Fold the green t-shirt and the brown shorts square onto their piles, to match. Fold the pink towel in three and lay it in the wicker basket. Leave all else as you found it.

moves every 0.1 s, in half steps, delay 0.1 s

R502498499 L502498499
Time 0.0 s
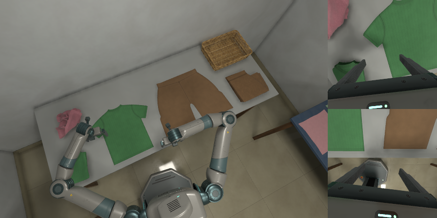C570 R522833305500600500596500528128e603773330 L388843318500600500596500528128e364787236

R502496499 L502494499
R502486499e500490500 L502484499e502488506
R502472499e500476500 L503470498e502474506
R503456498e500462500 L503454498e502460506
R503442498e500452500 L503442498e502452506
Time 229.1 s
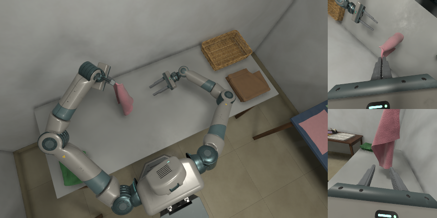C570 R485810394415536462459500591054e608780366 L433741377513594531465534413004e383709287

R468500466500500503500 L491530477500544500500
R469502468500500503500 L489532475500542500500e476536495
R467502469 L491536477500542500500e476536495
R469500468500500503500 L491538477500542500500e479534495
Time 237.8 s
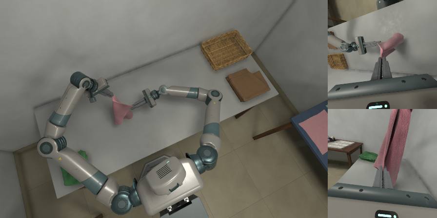C570 R450812363412527460459500591003e591787370 L428763367531594514414534461004e372728285

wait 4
R504492505503500498500 L500498500500496500500
R507486510505500496500 L498496501498492501500
R513482518507502492500 L496496505498486501500
R518482524509502488500 L494494509497480502500
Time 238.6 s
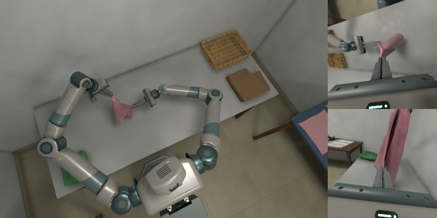C570 R450811365413529461459499591003e592786371 L428762368530594514415533458004e372728285

R523478531512504486500e507438512 L492494513496474501500e509486506
R526474535513504483500 L491492514496468501500
R531468542516504481500 L489492515494464502500
R532464546517504480500 L489492518495460504500
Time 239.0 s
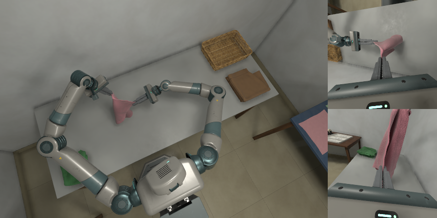C570 R454807370415538465461497592003e594777372 L426762370527595516423532445004e373726286

R530460547517506480500 L489494518495458504500
R528458549516506478500 L487494519497458502500
R526454548518506477500 L487492519497458502500
R526452548518506477500e491418504 L487490519497458500500
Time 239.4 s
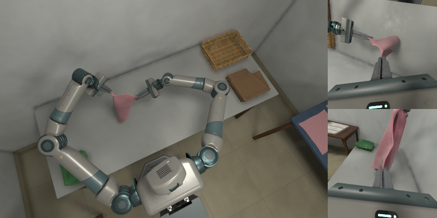C570 R459801379419552471463493592003e595764374 L424761374521596519438529427004e375723287

R522450546519504479500e487420502 L487492519497456500500e517482510
R522450546519504479500 L487494519497456500500e516482508
R517448547519506479500 L487492519498456501500
R516446545517506480500 L487492519500458500500
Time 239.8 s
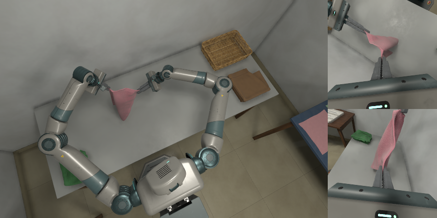C570 R463793387426564479464488592003e594750374 L422760378516596522458527413004e377720288

R514444547517506480500 L489492518500458500500
R513442545517506480500 L487492519502458499500
R509440546519506479500 L487492519502458499500
R506438542519506479500 L487492519502458499500
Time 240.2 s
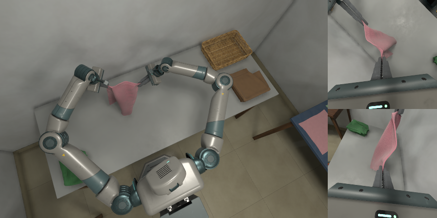C570 R465784395434574488465483592003e591739374 L420759382510596525481527406004e380717289

R505436544519506479500e454432494 L489492518502458499500
R502436540519506479500e451432491 L489492518503456498500
R501436542519506479500e447434489 L489492518503456498500e517486510
R498436538520506480500e443440490 L487492519505458496500e517488510
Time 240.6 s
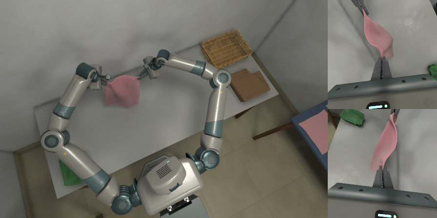C570 R466772404445583500465477591003e582724372 L417758386504596528509528404004e382715290

R496436538519506481500e442444488 L487492519505460496500e517488510
R495440534517506483500 L487494517505462496500
R494446529515504484500 L491494514505466496500
R492454523514504485500 L491494512503472498500
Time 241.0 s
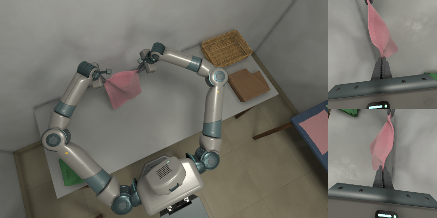C570 R466763410453588509466473590003e576717371 L416757389500595531528530409004e384713291

R493462518512502489500 L494494509503478498500
R497472512507502492500 L496494505504484499500
R500482507505502496500 L498496501503490500500
hold
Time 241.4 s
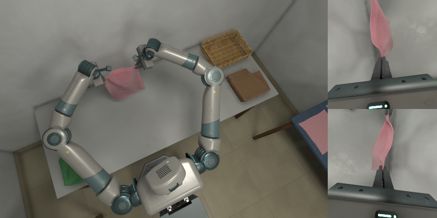C570 R464757414459590514465470589003e569711369 L414757391496594533540531414004e385712292

hold
R500498497
hold
hold
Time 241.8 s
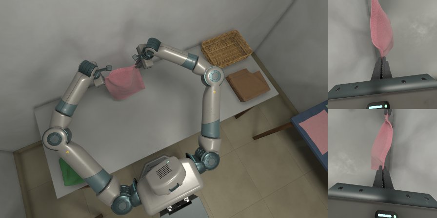C570 R465757414460590515465470589003e569711369 L414757391496594533541531414004e386712292

hold
hold
hold
hold
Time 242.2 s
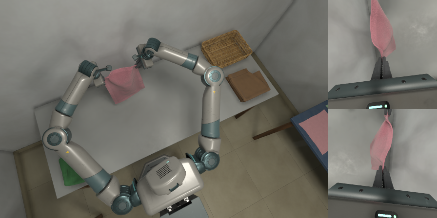C570 R464757414460590515465470589003e568711369 L414757391496594533541531414004e386712292

hold
hold
hold
hold
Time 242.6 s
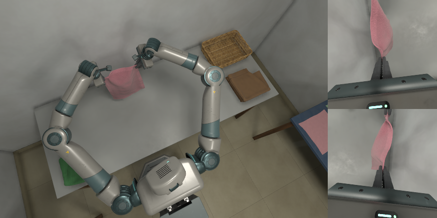C570 R464757414460590515465470589003e568711369 L414757391496594533541531414004e386712292

hold
hold
hold
hold
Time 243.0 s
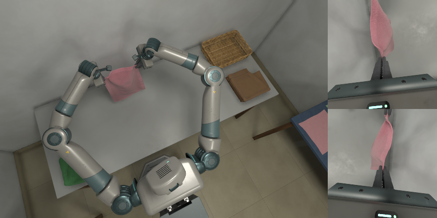C570 R464757414460590515465470589003e568711369 L414757391496594533541531414004e386712292

hold
hold
hold
hold
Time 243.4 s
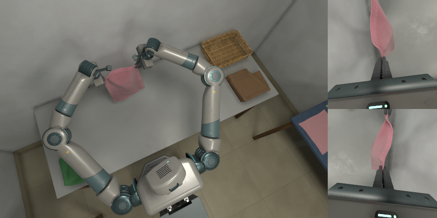C570 R464757414460590515465470589003e568711369 L414757391496594533541531414004e386712292

hold
hold
hold
hold
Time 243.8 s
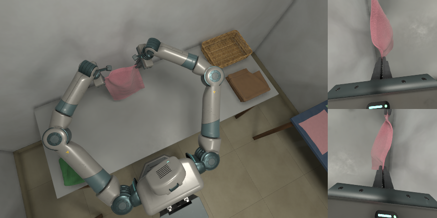C570 R464757414460590515465470589003e568711369 L414757391496594533541531414004e386712292

R498508507502500499500 L496508505
R497518517502500496500 L491518514498498501500
R495526526504500495500 L487526522498498504500
R494528529504502495500 L486530525496498505500
